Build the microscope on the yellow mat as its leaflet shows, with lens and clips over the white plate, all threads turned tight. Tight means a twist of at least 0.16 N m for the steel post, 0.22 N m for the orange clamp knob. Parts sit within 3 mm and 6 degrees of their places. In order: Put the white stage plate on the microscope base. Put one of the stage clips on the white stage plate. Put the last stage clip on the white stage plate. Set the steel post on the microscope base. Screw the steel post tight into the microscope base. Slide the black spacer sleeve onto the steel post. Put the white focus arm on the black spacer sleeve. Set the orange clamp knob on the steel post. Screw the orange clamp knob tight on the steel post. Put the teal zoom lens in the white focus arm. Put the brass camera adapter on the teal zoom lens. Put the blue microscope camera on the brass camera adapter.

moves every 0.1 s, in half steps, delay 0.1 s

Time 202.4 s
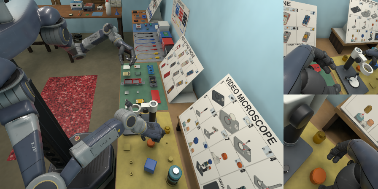C545 R511668345500600500597500523056t515511624i524582625m506583625r490540566l479539559e432625281 L478622433495558418400500507030t515476624i524431626m506431625r490460566l478461560e389637490

hold
R498500502
hold
hold
R498500502
R498508502
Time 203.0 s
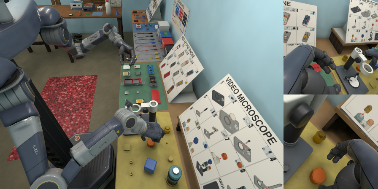C545 R511668344500600500597500523056t515511624i524582625m506583625r490540566l479539559e430628283 L478622433495557418400500507030t515476624i524431626m506431625r490460566l478461560e389637490

R498520500
R498532500
R498538500
R496534500
R496524502
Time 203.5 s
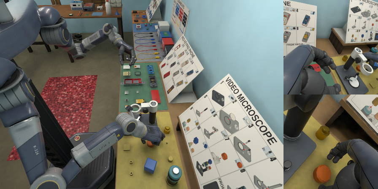C545 R511676344500600500597500523056t515511624i524582625m506583625r490540566l479539559e428631284 L478622433495557418400500507030t515476624i524431626m506431625r490460566l478461560e389637490

R498518502
R498514502
R498508502
hold
hold
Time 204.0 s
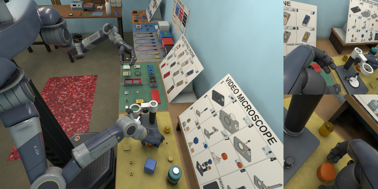C545 R511680344500600500597500523056t515511624i524582625m506583625r490540566l479539559e427633285 L478622433495557418400500507030t515476624i524430626m506431625r490460566l478461560e389637490

Rt500505500i500496500m500496500
R496500502t500506500i500495500m500495500
Ri500495500
Rt500504500i500495500m500495500
Rt500504500i500496500m500495500
Rt500504500i500495500
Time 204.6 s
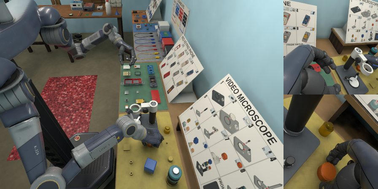C545 R511680344500600500597500523041t515519624i524574625m506575625r490540566l479539559e427633285 L478622433495557418400500507030t515476624i524431626m506431625r490460566l478461560e389637490

Rt500504500i500496500m500496500
Rt500504500i500496500m500496500
Rt500504500i500501500m500496500
Rt500499500i500501500m500495500
Rt500504499i500498500m500499500
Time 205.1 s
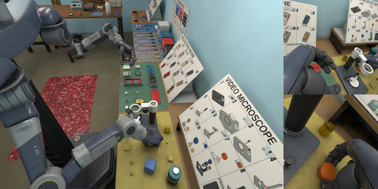C545 R511680344500600500597500523036t515521625i524573625m506571625r490540566l479539559e427633285 L478622433495557418400500507030t515476624i524431626m506431625r490460566l478461560e389637490

Rt501511497i499494499m500496498r500500497l500500498
Rt501512498m500498499
Rt500509499r500500497l501500497
Rt500509499m500496499r500500497l501501497
Rt500511498i500494499m500495498r500500497
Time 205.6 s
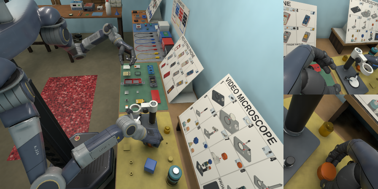C545 R511680344500600500597500523034t515523624i523572625m506571625r490540562l479540556e427633285 L478622433495557418400500507030t515476624i524431626m506431625r490460566l478461560e389637490

Rr500500497l500500498
Rt501513497i500492499m500493498r500500497l500500498
Rl500500498 Le518512488
Rt501514497r500501497l500501498 Le527528468
Rl500501498 Le533534461
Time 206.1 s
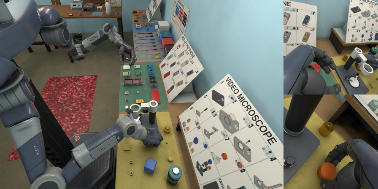C545 R511680344501600500597499523033t515523624i524571626m506570625r490540558l479540553e427633285 L478622433495557418400501507030t515476624i524430626m506431625r490460566l478461560e391640487

R498500502 Le533530461
Rt501515497i498492498r499501499l500501499 Le531526463
Rl500501499
Rm499493498r500501499
Rt502516496r500502499
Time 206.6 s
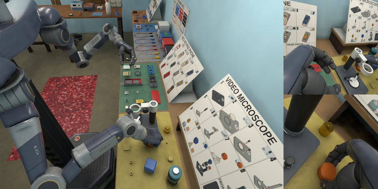C545 R511680344500600500597500523033t515523624i524571625m506570625r490541557l478542551e427633285 L478622433495557418400501507030t515476624i524430626m506431625r490460566l478461560e395646479

Ri499491498
Rt502517496m500493498
R498498502
R498488502t501517496m500492498 L498502500
R498474502500498500500 L498506496
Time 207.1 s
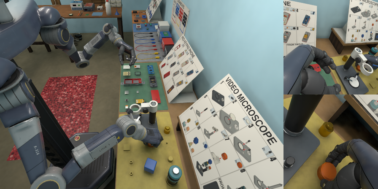C545 R511679344501600500597499523032t515523624i524571625m506570625r490543556l478542551e427633285 L479622433495558418400500507030t515476624i524430626m506431625r490460566l478461560e395646479

R496452504500488500500 L498510488498498500500e498500500
R498432508500474500500 L498514480498496500500e494500500
R498426510498456500500 L500518474498494500500e492502498
R498428512498440502500 L503522468498494500500e490502496
R500430512500434502500 L503526460498494500500e488502498
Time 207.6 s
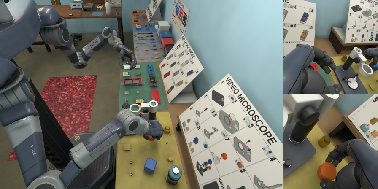C545 R511662346500600499585501553032t515523624i524571625m506570625r490543556l478542551e433620278 L479627427498556417400500503030t515476624i524430626m506431625r490460566l478461560e392647477

R500430514502434500500 L501530454496492500500e488506490
R498430514502434500500 L501532454496492500500e490516472
R500428514500432500500 L503532454498492498500
R500428514500432500500 L503534452498492500500
R498430516502434500500 L501534452496492500500
